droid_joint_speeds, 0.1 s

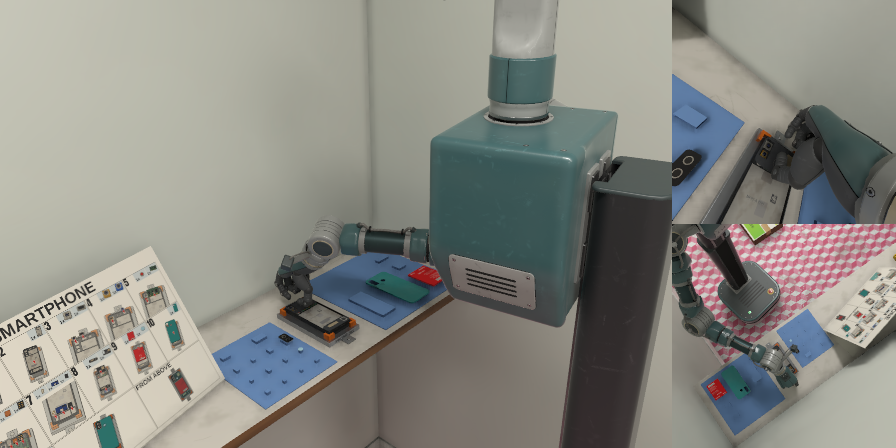R joints 25 26 -27 77 15 -58 31, 620 -220 874, 0 0 -100, 99 -14 0, 13, tips 17 27 106, 17 68 108, 6 43 74, -10 41 66, -22 39 60. Torso joints 859. Base. Camera -190 711 1630, 54 -74 -41, -82 -57 -5

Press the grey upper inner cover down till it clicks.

[-0.01, 0.01, -0.02, -0.01, 0.06, 0.05, -0.08, 0.84, 0.000, 0.000, 0.000, 0.000, 0.000, 0.000, 0.000, 0.000, 0.000, 0.000, 0.000, 0.000, 0.000, 0.000, 0.000, 0.000, 0.000, 0.000, 0.00]
